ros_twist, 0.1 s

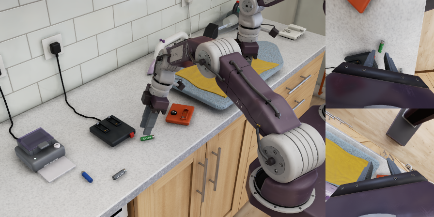R 419 -200 183, 0 0 -100, -72 70 0, 50. L 580 121 52, 16 28 -95, -87 50 0, 32. Camera -137 796 829, 56 -59 -58, -73 -69 0

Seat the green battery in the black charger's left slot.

right_twist: {linear: {x: 0.000, y: 0.000, z: 0.000}, angular: {x: 0.00, y: 0.00, z: 0.00}}
right_gripper: {position: 0.050}
left_twist: {linear: {x: 0.000, y: 0.006, z: -0.064}, angular: {x: 0.00, y: 0.00, z: 0.00}}
left_gripper: {position: 0.032}
